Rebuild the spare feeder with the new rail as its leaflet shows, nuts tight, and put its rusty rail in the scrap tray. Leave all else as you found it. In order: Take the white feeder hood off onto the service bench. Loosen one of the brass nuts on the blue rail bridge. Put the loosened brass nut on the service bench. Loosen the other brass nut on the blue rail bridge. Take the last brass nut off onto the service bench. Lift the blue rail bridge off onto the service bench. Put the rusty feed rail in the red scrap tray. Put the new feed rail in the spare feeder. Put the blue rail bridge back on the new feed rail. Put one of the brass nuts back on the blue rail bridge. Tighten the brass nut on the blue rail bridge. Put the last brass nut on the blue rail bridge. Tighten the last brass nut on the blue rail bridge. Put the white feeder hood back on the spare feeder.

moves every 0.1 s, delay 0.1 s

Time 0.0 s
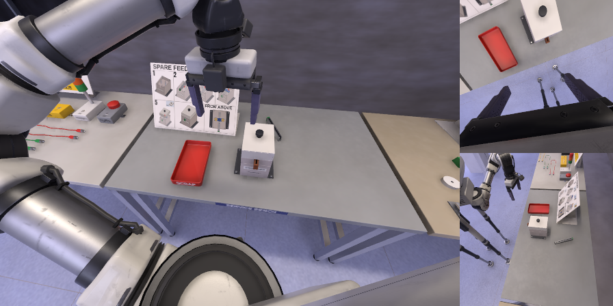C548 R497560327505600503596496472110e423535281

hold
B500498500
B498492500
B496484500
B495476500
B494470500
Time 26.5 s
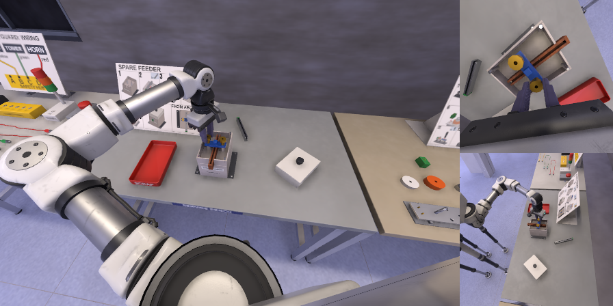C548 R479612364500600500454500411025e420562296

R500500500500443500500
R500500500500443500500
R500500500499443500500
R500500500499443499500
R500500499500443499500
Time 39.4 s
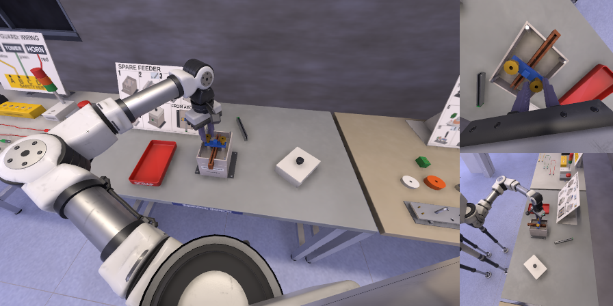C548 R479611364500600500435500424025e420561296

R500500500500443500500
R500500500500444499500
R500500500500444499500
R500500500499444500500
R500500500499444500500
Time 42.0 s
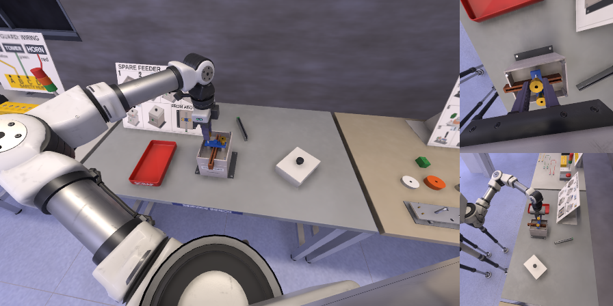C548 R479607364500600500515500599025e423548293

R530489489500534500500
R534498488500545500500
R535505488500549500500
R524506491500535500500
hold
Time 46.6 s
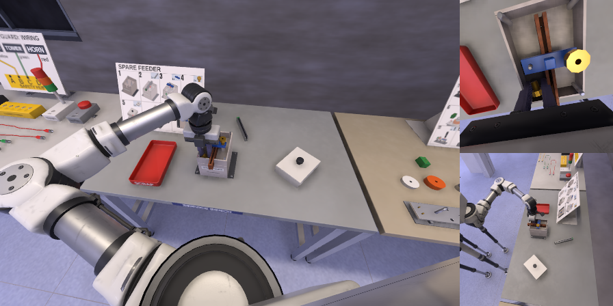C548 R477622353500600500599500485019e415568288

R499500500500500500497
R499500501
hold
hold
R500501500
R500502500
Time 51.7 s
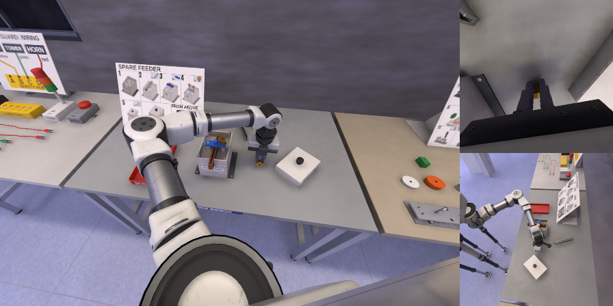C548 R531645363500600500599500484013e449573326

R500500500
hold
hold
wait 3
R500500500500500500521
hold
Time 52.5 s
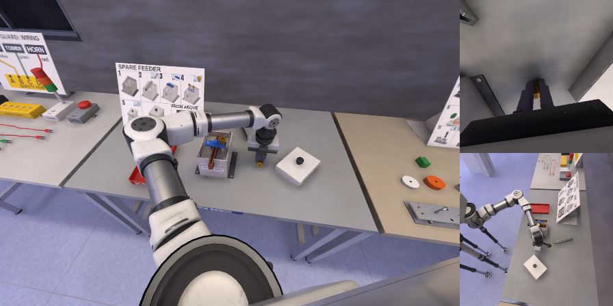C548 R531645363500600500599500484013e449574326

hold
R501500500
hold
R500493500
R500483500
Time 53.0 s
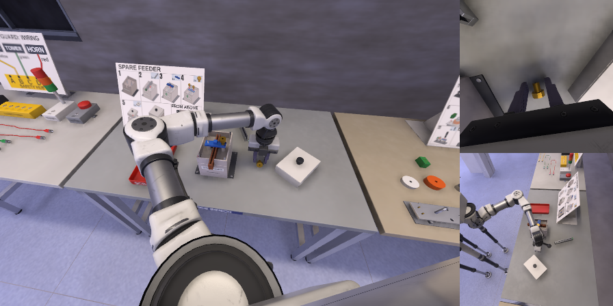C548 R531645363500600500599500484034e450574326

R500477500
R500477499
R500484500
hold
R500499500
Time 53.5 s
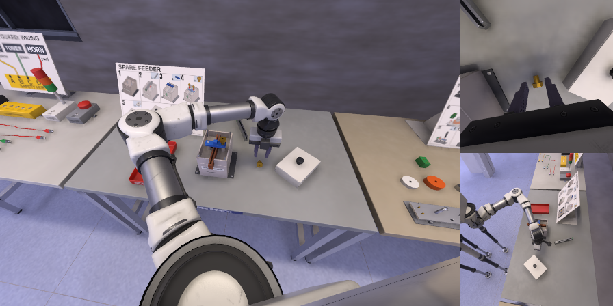C548 R531635363500600500599500484034e449569325

hold
hold
R500500497503499499500
R499501493508499499500
R498502491513500499500
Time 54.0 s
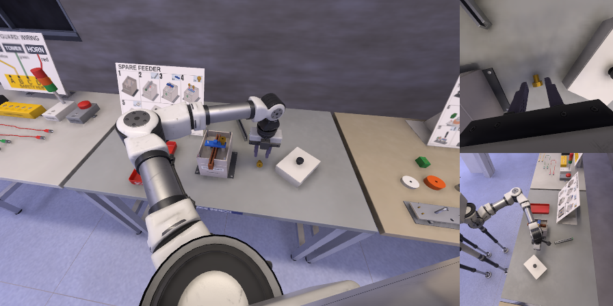C548 R531635362500600503599500485034e449568325

R498502492518500498512
R498501492521500497500
R498500491522500496500
R499500491522500496500
R499500491521500497500
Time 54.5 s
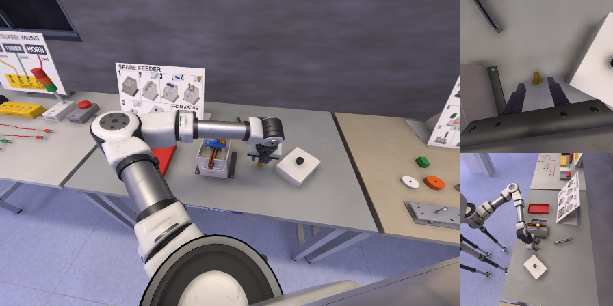C548 R530635357505592538599500485046e440565319

R499500492521500497500
R499500492521500497500
R499502494517499497500
R499505497512499498500
R500505500507500499500
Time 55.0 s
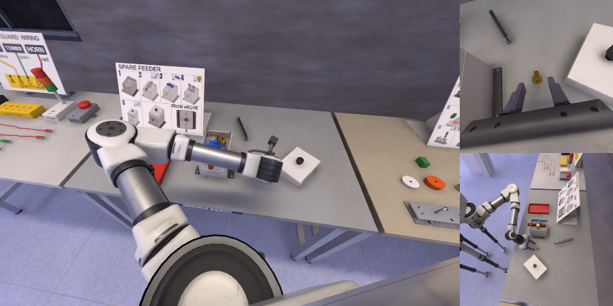C548 R529636353510574567599500486046e437569316

hold
R500500500
hold
hold
R501506505
R502513512
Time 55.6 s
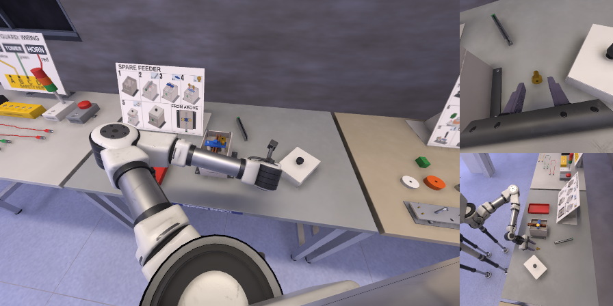C548 R529637353510571570599500486046e437571316

R502517516
R502516515
R502511510
hold
hold
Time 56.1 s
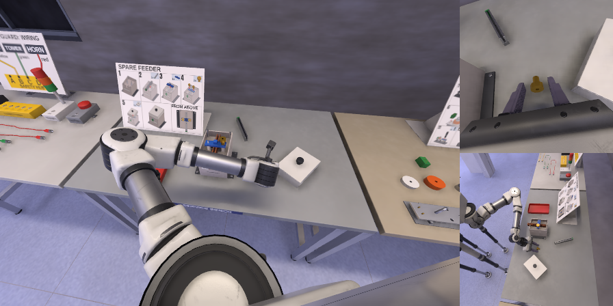C548 R531644360510571570599500486046e438576318

R499500500500500500469
hold
R500500500
hold
hold
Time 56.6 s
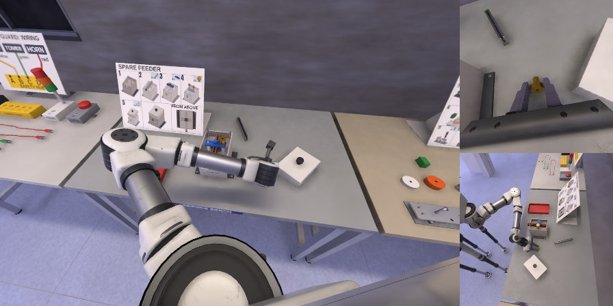C548 R530644360510571570599500486025e438576318

hold
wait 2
R499494499498500501500
R499489498495500501500
R499491495488500501500
R498496493483500502500
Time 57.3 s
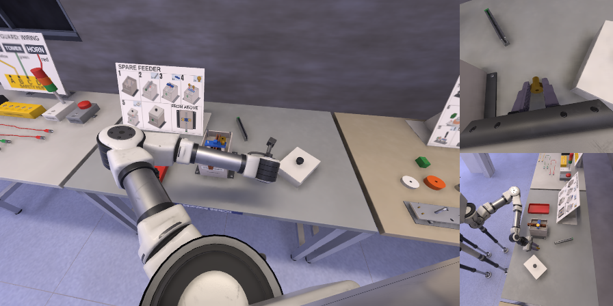C548 R530642359509575566599500486024e438574318

R497498491479500503500
R497499489478500503500e505482501
R497499488478500503500e505487502
R497499488478500503500
R497500488477500503500
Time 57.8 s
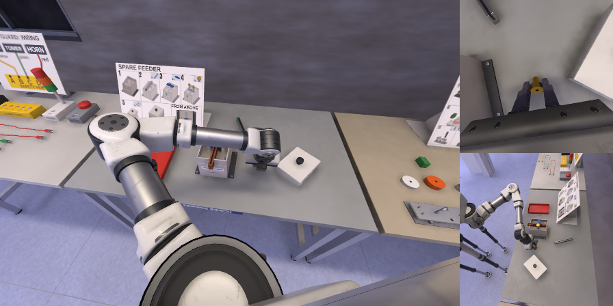C548 R529641354504594533599500486024e439566318

R497500488477500503500
R497499488477500503500
R496499488478500503500
R496499488478500503500
R496499488478500503500
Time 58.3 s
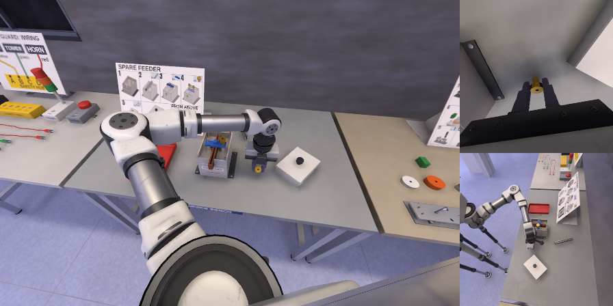C548 R527640348499600492599500486024e443567321

R496500488478500503500
R497501489479500503500
R497503491484500503500
R498505494489500502500
R499504497
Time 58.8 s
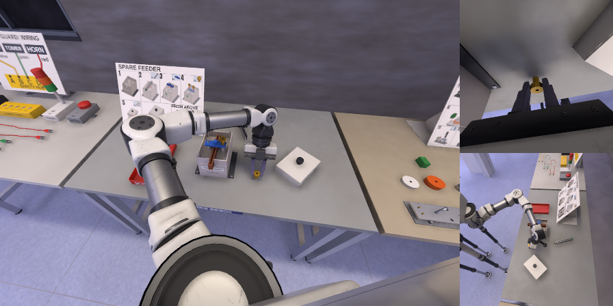C548 R525641342494591458599500486024e449572325

hold
R500500499500500500500
hold
hold
R500502501
R500505501
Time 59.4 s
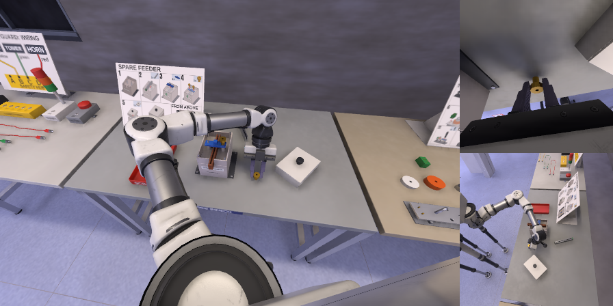C548 R525642341494590456599500486024e450574326

R500506500
R499506500
R499504500
R500500500
hold
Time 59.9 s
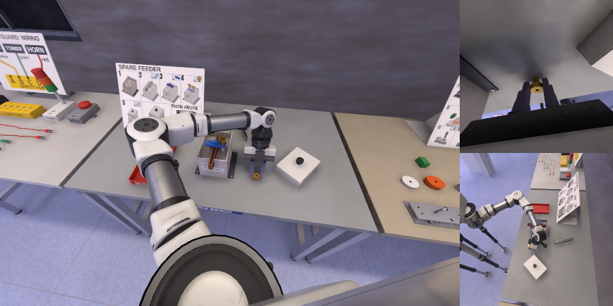C548 R525644342494589456599500486024e450575326

hold
hold
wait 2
R499500500500500500522
hold
hold
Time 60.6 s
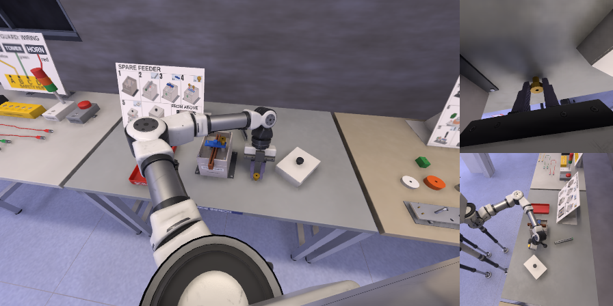C548 R525643342494590456599500486024e450574326

hold
hold
hold
R501495502
R501487506
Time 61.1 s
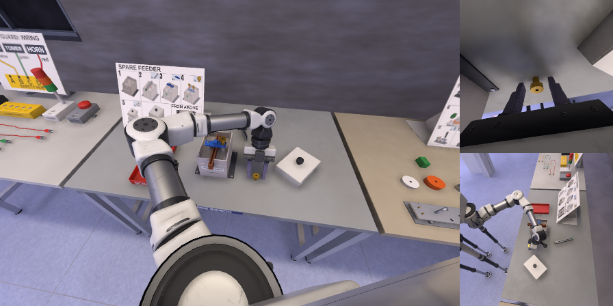C548 R525643342494590456599500486046e450574326

R502481510
R502479511
R501483508
hold
hold
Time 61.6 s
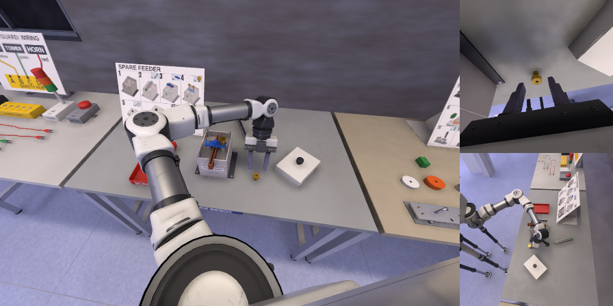C548 R525635346494590456599500486046e452570327

R500500500
hold
R498495501500504498500
R493488503501511495500
R489482505502522490500
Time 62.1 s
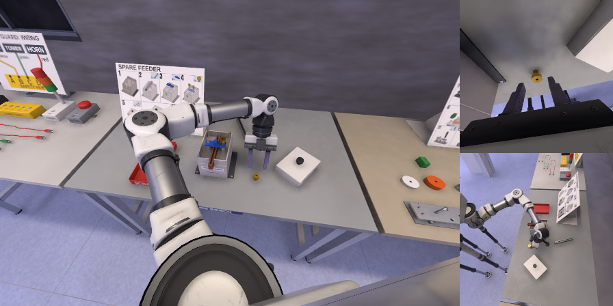C548 R525633346494590456598498482046e451570326

R488481506503535484500e488494492
R488482506503545480494e488490491
R487482506504548480500e486494490
R487483506504549481500e488489490
R486484507504550482500e488491490
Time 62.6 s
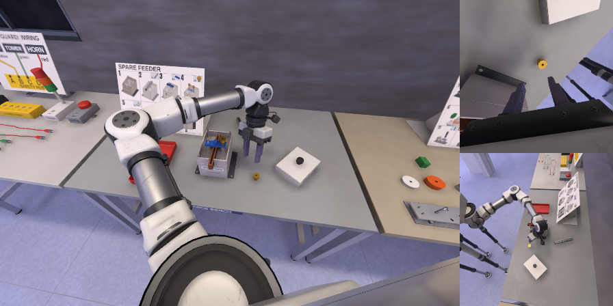C548 R518623349495594466558475422046e445566322

R486484507504551483500e489486489
R486485507505551485500e488492489
R486484507505551486500e489492489
R486485507505552487500e489490488
R485485507505552488500e489495489
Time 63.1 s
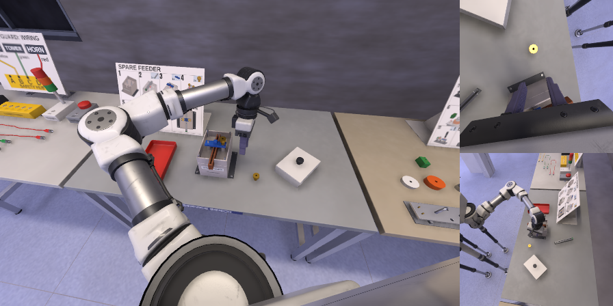C548 R511615353497597478464478409040e439561316

R484486507505552490500e489493488
R484486508505553491500e489492487
R484486508506553493500
R484486508506553494500e489501489
R484488508506553495500e489496487
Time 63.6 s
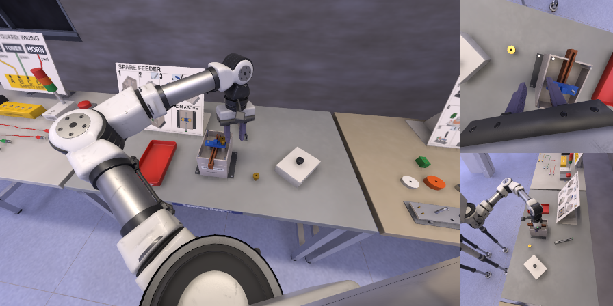C548 R502607357498600490402496478040e432558310

R483489508506549497500e489497487
R482490508505541498500e490502489
R484495507504530499500e491508492
R488502505502517500500e493507494
R493505502501507500500
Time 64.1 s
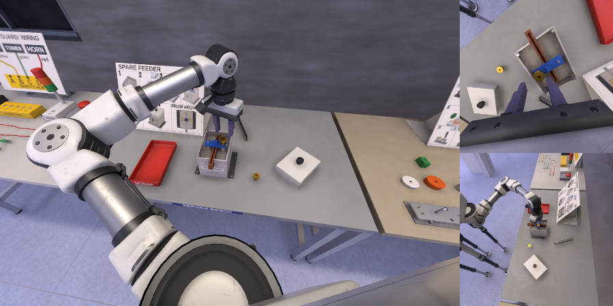C548 R494603361500600500413500549040e427559304

hold
hold
R500500500500500500500
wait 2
R500510501500499500500
R500520501500498500500
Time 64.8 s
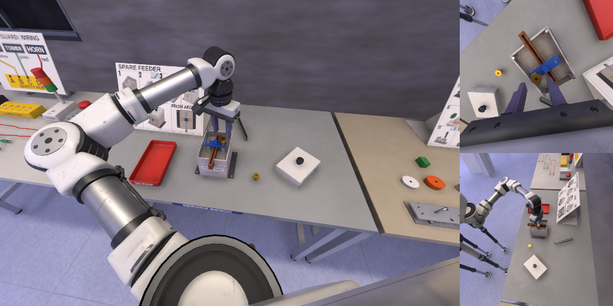C548 R492604362500600500415500552040e426560303

R500521500
R500516500500499500480
R500509500
R500504500
hold
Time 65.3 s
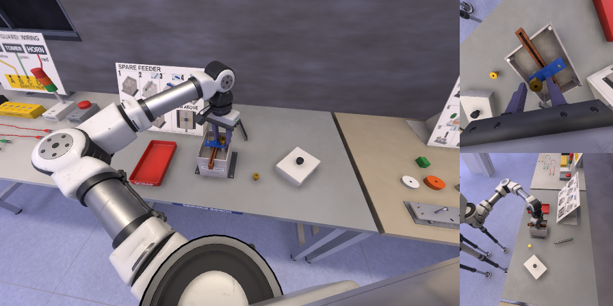C548 R492612362500600500414500550040e425564303

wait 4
R500500501500500500493
R500500501500500500504
hold
hold
R500500500500477500490
R500500501500454500500
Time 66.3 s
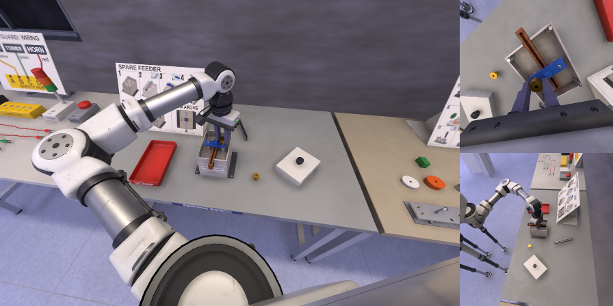C548 R493612362500600500414500550025e425565303

R500500500500444500500
R500500500500443500500
R500500500500443500500
R500500500500443499500
R500500500500443499500
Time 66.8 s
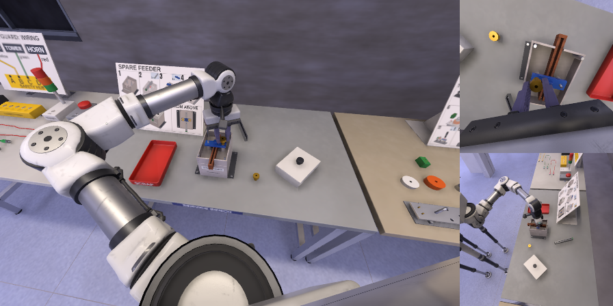C548 R493612362499600500409499459024e425559302

R500500500500443499500
R500500500500443499500
R500500500500443499500
R500500500500443499500
R500500501500443500500
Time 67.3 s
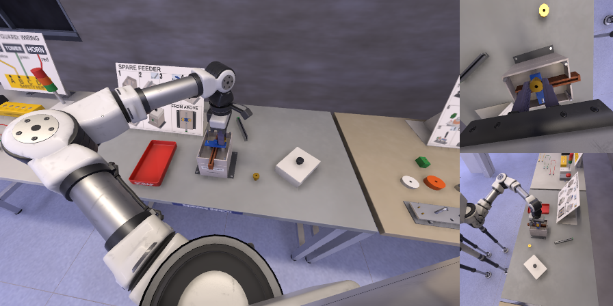C548 R492612362500600500490500400024e427552301

R500500501500443500500e500499500
R500500501500443500500
R500500501500443500500e500498499
R500500501500443500500e498505500
R500500501500443500500
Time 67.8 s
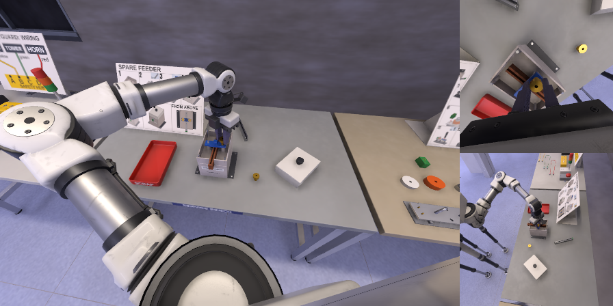C548 R492612362500600500581500442024e427548300

R500500501501443500500e501496499
R500500501501443500500e499502500
R500500501500443499500
R500500501500443499500e499501500
R500500501501443500500e499502500
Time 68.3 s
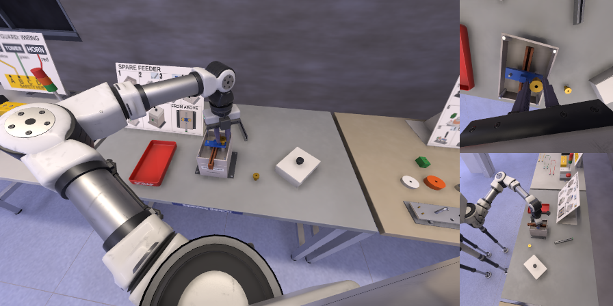C548 R493612362500600500591501541024e428548300

R500500501501443500500
R500500501500443500500e499503500
R500500501500443500500e498504500
R500500501500447499510
R500500500501466500500
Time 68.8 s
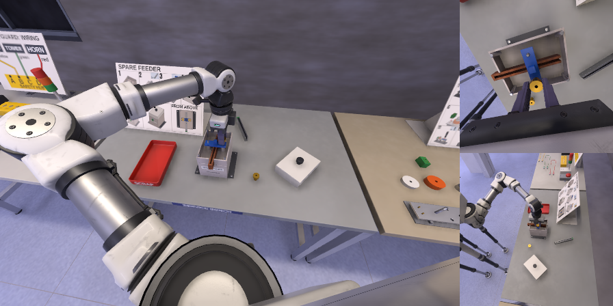C548 R493612362500600500510500600024e427549300

hold
R500501500500498500500
R500500500500504500500
R500500500500524500500
R500500500500544500500
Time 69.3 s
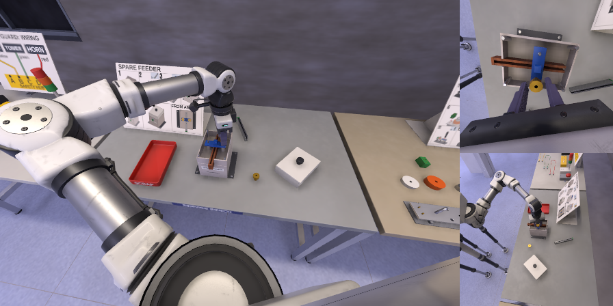C548 R493612362499600500481500598034e428547299

R499500500500554500500
R500500500500557500500e496518504
R500500500500557501500
R500500500500557501500
R500500500500557500500
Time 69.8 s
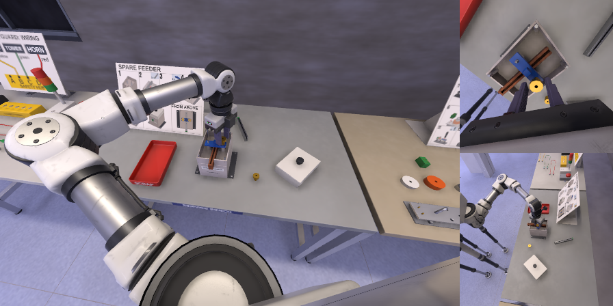C548 R492612362500600500568500573034e426555301

R500500500500557500500
R500500500500557500500
R500500500500557501500
R500500500501557500500
R500501500500557500500e499515503
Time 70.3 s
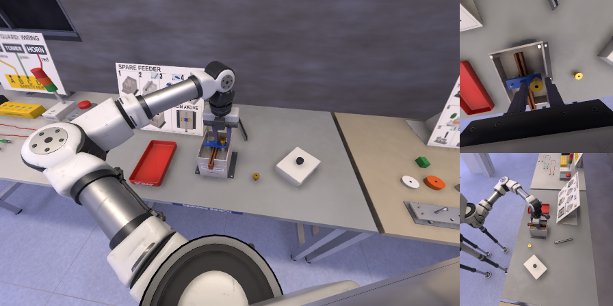C548 R492612362500600500597500478034e425561302

R500501500500557501500
R500500500500556501500
R500500500500556500500
R500500500500557500500
R500500500500557500500
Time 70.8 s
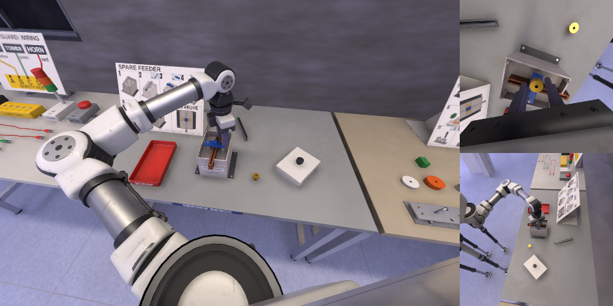C548 R492612362500600500530500405034e425567304

R500500500500557501500e500494499
R500500500500557501500
R500499500500557500500
R500500500500557500500
R500500501500557500500e500501500
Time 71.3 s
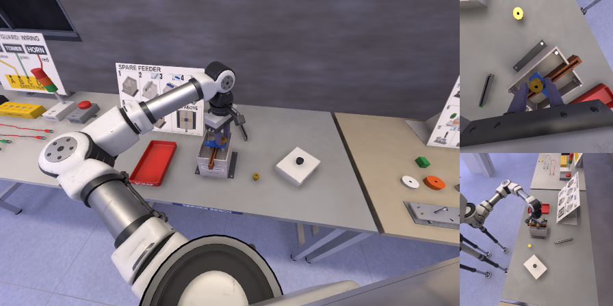C548 R493612362500600500432500427034e425568304

R500500500500557501500e500490498
R500500500500556501500
R500500500500556500500
R500501500500553500486
R500500500500534500500
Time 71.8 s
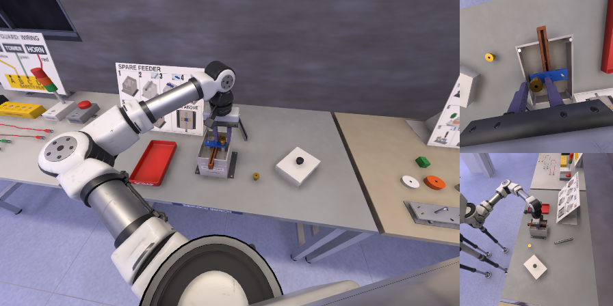C548 R493612362500600500402500522034e425567304

R500500500500514500500
hold
hold
hold
hold
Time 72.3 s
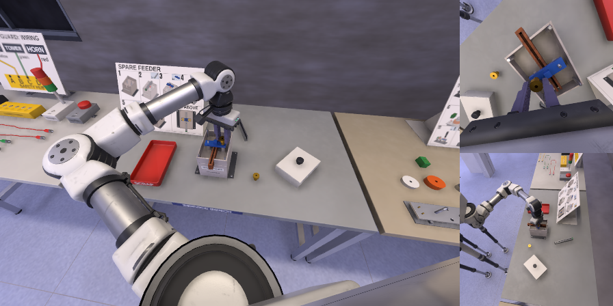C548 R493612362500600500414500551025e425569304

R499500500500499500493
R499500500500499500504
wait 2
R499500500500477500500
R499500500500454500500
R499500500500444500500
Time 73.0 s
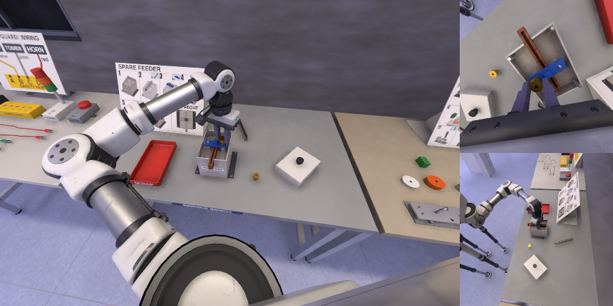C548 R493612362500600500408500540025e425568304

R500500500500442500500
R500500500500442500500
R500500500500443500500
R500500500500443499500
R500500500500443499500
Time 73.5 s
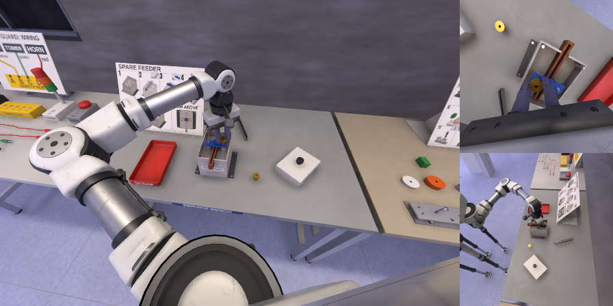C548 R493612362499600500419500441025e425563303

R500500500500443499500
R500500500500443500500
R500500500500443500500
R500500500500443499500
R500500501500443499500
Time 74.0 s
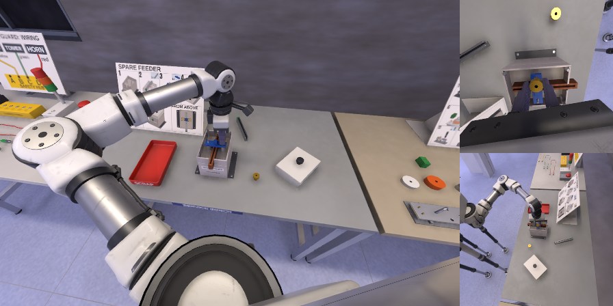C548 R492612362499600500511500401025e426556302

R500500501500443500500
R500500501500443500500
R500500501500443500500e503489498
R500500501500443500500e500501501
R500500501500443500500
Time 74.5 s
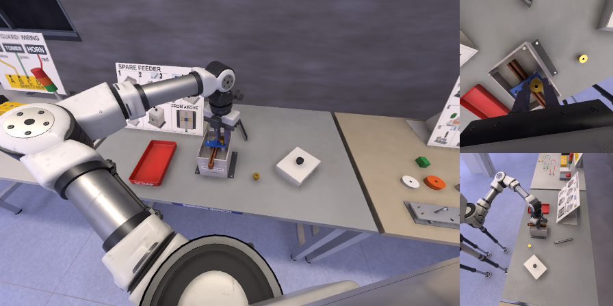C548 R492612362500600500592500460025e427549300

R500500501500443500500e501495499
R500500501501443500500e499503500
R500500501501443500500
R500500501500443499500e499502500
R500500501500443499500e498503500
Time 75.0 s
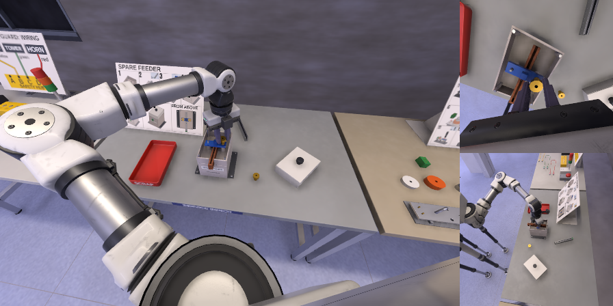C548 R493612362499600500581501559025e428548300

R500500501500443500500
R500500501501443500500e499502500
R499500501501447500510e498505500
R499500501500466500509
R499500500500487500500
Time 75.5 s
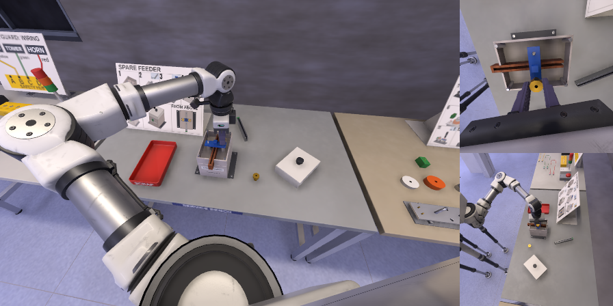C548 R493612362500600500491500600025e427549300

R500500500
R500500500500504500500
R500500500500524500500
R500500500500544500500
R500500500500555500500
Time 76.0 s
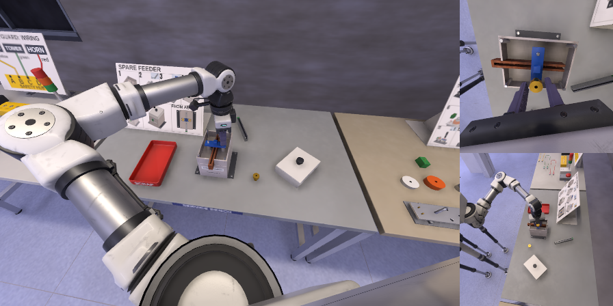C548 R492612362500600500493500600034e427550300

R500500500500557500500
R500500500501557501500
R500500500501557501500e498517504
R500500500500557500500
R500500500499556500500
